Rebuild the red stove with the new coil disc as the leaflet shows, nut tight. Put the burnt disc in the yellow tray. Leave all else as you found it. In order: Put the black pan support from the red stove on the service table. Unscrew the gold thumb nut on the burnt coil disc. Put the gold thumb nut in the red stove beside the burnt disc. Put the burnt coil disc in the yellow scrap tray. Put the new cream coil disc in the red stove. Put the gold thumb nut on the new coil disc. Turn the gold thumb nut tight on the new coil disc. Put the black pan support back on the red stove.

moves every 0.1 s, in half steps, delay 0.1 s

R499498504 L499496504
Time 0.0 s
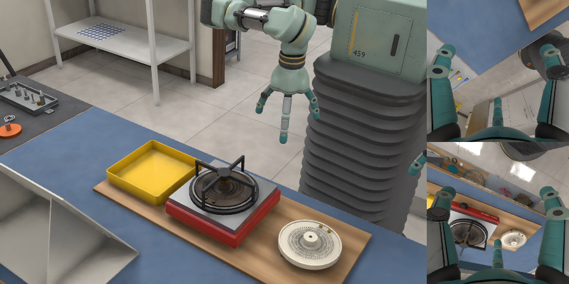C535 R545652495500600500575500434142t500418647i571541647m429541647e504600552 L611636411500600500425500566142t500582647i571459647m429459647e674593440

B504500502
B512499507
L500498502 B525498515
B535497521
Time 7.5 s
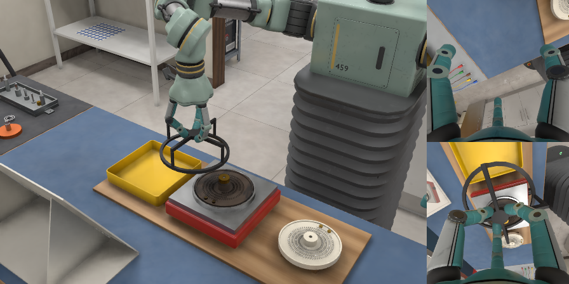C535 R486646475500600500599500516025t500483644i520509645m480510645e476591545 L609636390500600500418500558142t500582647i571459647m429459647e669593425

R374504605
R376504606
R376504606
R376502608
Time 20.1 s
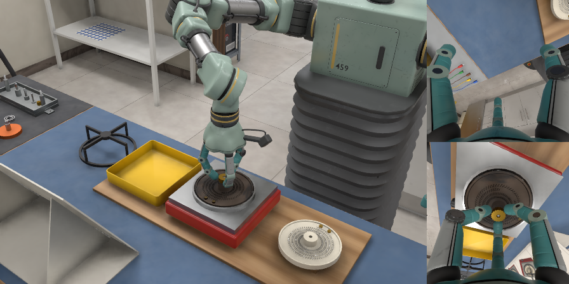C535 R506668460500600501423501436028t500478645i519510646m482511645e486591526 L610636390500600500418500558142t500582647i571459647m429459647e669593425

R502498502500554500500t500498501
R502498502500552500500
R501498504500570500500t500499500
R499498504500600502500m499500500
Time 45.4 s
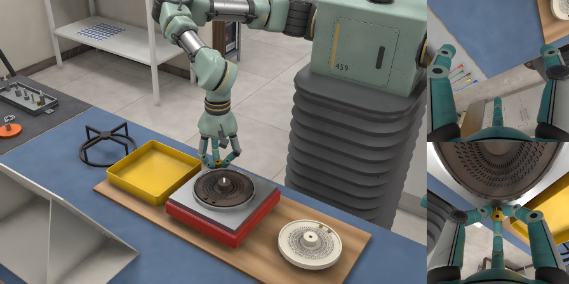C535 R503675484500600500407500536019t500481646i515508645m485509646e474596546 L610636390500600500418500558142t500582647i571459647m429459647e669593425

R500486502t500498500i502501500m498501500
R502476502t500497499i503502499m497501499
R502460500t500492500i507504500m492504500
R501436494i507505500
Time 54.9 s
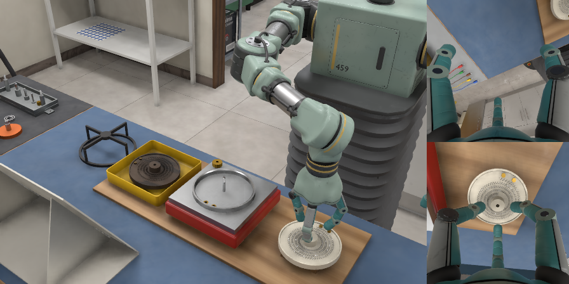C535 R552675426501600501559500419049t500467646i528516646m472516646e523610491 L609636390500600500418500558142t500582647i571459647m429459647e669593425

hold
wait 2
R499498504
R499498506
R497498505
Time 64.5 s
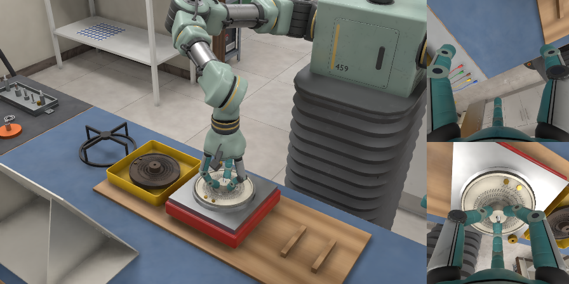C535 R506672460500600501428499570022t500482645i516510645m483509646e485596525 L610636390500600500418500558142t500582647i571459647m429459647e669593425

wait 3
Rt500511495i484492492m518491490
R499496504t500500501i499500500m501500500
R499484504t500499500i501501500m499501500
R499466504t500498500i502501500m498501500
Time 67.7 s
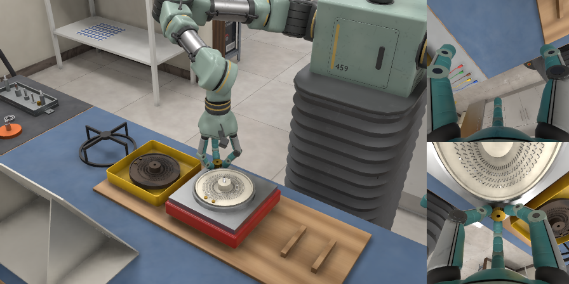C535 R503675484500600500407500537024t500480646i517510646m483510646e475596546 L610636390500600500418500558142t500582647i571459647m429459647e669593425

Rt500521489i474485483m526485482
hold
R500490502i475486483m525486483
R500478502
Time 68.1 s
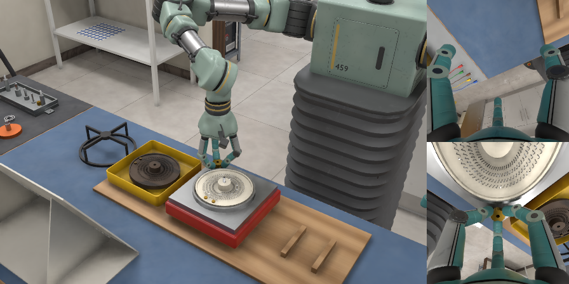C535 R503675484500600500407500537018t500483645i515508645m486508645e475596546 L610636390500600500418500558142t500582647i571459647m429459647e669593425

R500456502500498500500
R500434500500494500500
R502424490500480500500
R505434479500456500500
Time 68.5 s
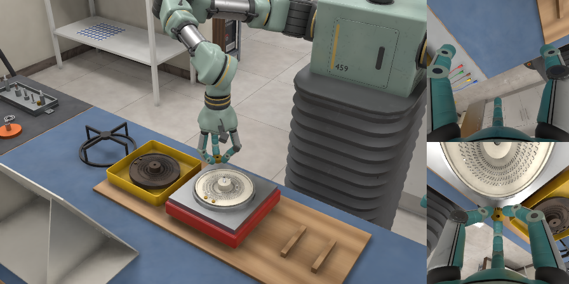C535 R503670484500600500407500536018t500483645i515508645m486508645e475593547 L609636390500600500418500558142t500582647i571459647m429459647e669593425

R506454462500426500500
R507474448500402500500
R509486441500386500500
R510492437500378500500
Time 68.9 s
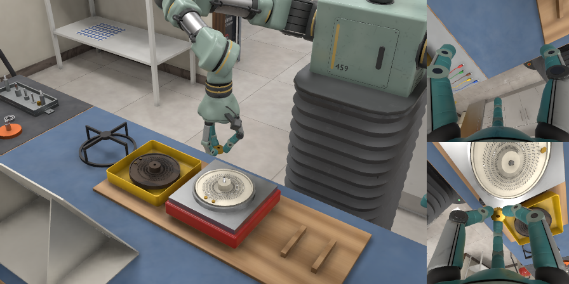C535 R503661479500600500400500503018t500483645i515508645m486508645e478587543 L610636390500600500418500558142t500582647i571459647m429459647e669593425

R510492435500376500500
R510492437498376500500t500520489m524485484
R511494441498386500500
R509500451498402500500
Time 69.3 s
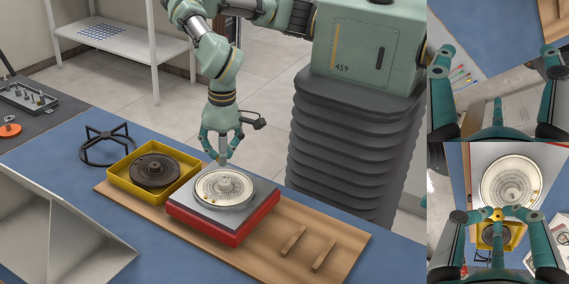C535 R505660469500600501416500446018t500483645i515508645m486508645e483585533 L610636390500600500418500558142t500582647i571459647m429459647e669593425

R505508466500430500500
R502518482500458500500
R501518494
R500514500
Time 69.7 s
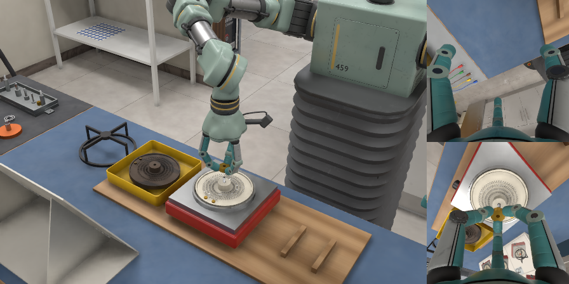C535 R506661460500600501457501410018t500483645i515508645m485508645e487586527 L610636390500600500418500558142t500582647i571459647m429459647e669593425

hold
hold
hold
hold
hold
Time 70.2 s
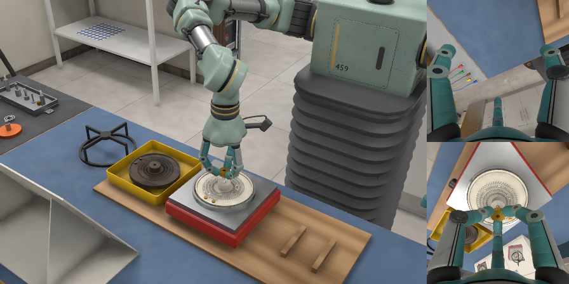C535 R506663460500600500459500409018t500483645i515508645m485508645e487587526 L610636390500600500418500558142t500582647i571459647m429459647e669593425

R499500504
R499502504
R499506504500498500500
R501508504
R501510504
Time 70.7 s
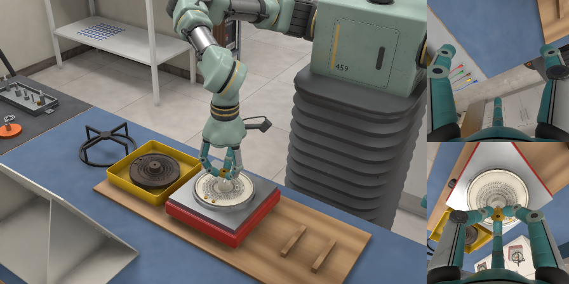C535 R506664460500600500460500409018t500483645i515508645m485508645e487588526 L610636390500600500418500558142t500582647i571459647m429459647e669593425

R501510504
R499510504
R500508502
R500508502
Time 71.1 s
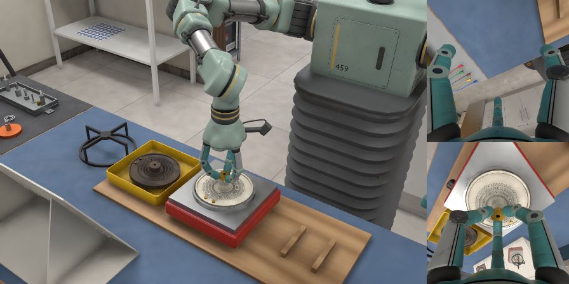C535 R506666460500600501460501408018t500483645i515508645m485508645e486589526 L610636390500600500418500558142t500582647i571459647m429459647e669593425

hold
hold
hold
R499500504500548500500t500519490i476487485m523487485
R499500504500598500500t500517491i478488487m521488487
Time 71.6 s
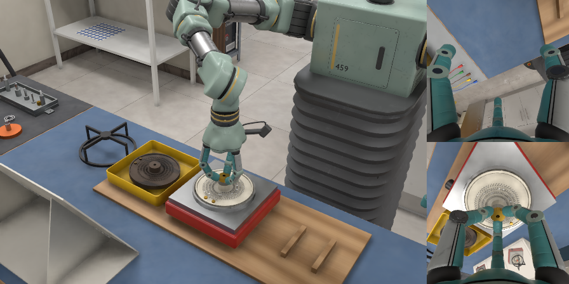C535 R506667460500600500460500408018t500483645i515508645m485508645e486590525 L610636390500600500418500558142t500582647i571459647m429459647e669593425

R499500504500640500500t500516492i480489488m520489489
R501500504500652500500t500515492i481490488m518489489
R501500504500654500500t500514493i481490489m517490490
R501500504500654502500i482491490
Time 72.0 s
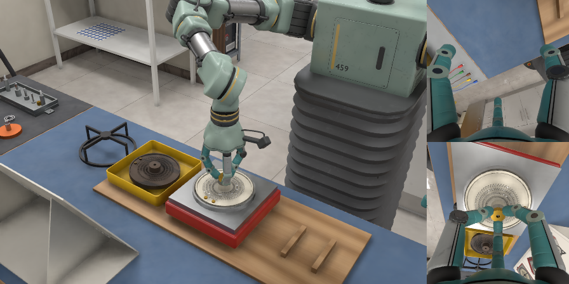C535 R506667460500600501414501449018t500483645i515508645m486509645e486591526 L610636390500600500418500558142t500582647i571459647m429459647e669593425

R501500504500654502500t500513493m516490490
R501500504500654502500m516490491
R501500504500654500500i483491490
R501500504500654500500t500513494m515490491
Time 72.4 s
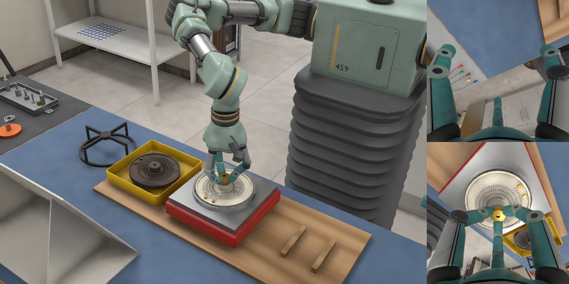C535 R506667460500600500406500534018t500483645i515509645m486509645e485593526 L610636390500600500418500558142t500582647i571459647m429459647e669593425

R501500504500654500500
R501500504500654500500
R501500504500654500500
R501500504500654500500
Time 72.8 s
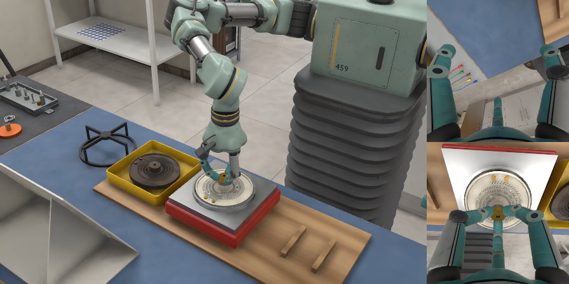C535 R506667460500600500455500589019t500483645i515508645m486509645e484595526 L610636390500600500418500558142t500582647i571459647m429459647e669593425

R501500504500654500500t500513494i483492491
R501500504500654500500
R501500504500656500500
R501500504500656500500
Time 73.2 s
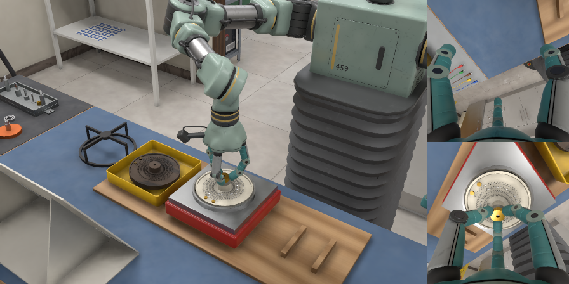C535 R506667460500600500540500592019t500483645i515508645m485508645e483598527 L610636390500600500418500558142t500582647i571459647m429459647e669593425

R501500504502654500500
R501500504502654500500
R502500502500654500500
R502500502500654500500
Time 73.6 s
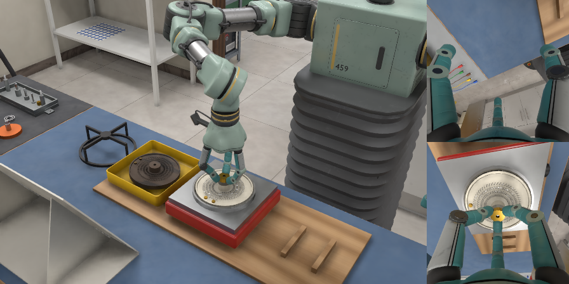C535 R506667460500600500598500518019t500483645i515508645m485508645e483601526 L610636390500600500418500558142t500582647i571459647m429459647e669593425

R501500504500654500500
R501500504500654500500
R501500504500654500500
R501500504500646500500t500510495i487494494m512493494
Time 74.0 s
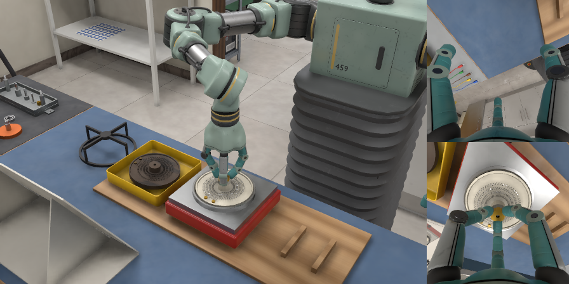C535 R506667460500600500577500436019t500483645i515509645m485508645e482605526 L610636390500600500418500558142t500582647i571459647m429459647e669593425

R501500504500606500500t500503498i496498498m504498498
R502500502500550500500t500499500i501500500m499500500
R500500502500470500500t500498500i502501500m499501500
R502500502500404498500t500497500i503501500m498501500
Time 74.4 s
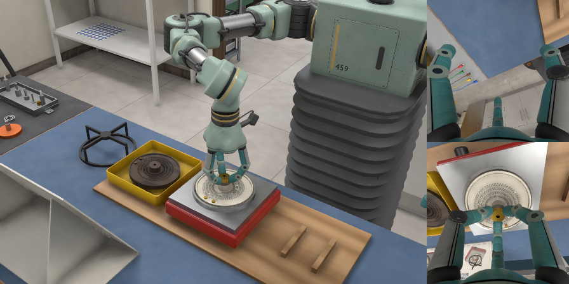C535 R506667460500600500521500402021t500482645i516509645m484509646e482609526 L610636390500600500418500558142t500582647i571459647m429459647e669593425

R499500504500362498500t500496500i504502500m497502500
R499498504498346498500t500494501i505503501m495503500
R499498504498344500500m495503500
R501496504498342500500i503502501m497502501
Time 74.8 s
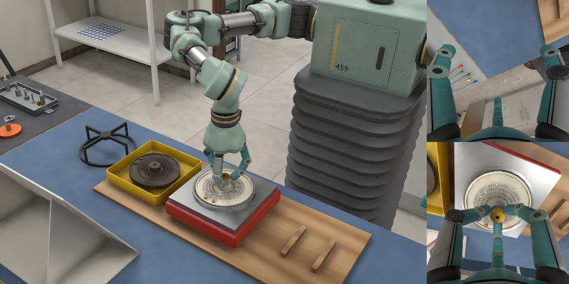C535 R506668460500600501574500433029t500477646i520511645m481511646e482606526 L610636390500600500418500558142t500582647i571459647m429459647e669593425

R502496502500342500500
R502498502500342500500t500499500
R500498502500342500500
R499498504498342500500
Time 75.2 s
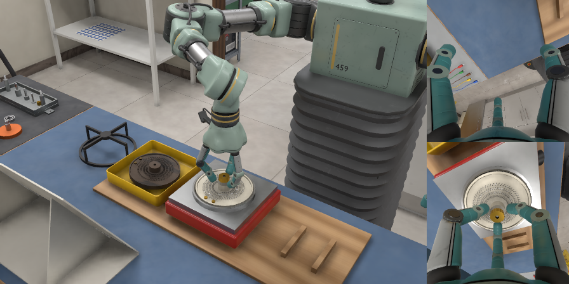C535 R506668460500600501599500516036t500474646i522513646m477513647e483601526 L610636390500600500418500558142t500582647i571459647m429459647e669593425

R499496504498342500500
R499498504500342500500
R501498504500342500500
R502498502500342500500
